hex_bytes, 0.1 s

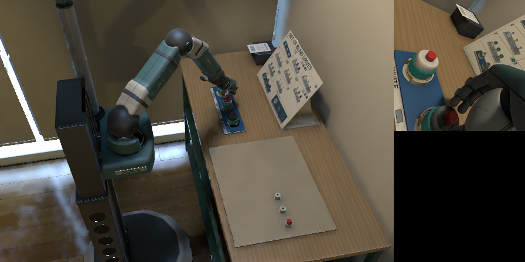R 134 1350 1517, 0 100 0, 66 0 75, 30, tips 15 25 125, 24 69 125, 7 69 125. Base. Camera 1434, -1 72 69, 100 1 0

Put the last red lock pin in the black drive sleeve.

8018027CF800800800B1E800800800800800800800800800800800800
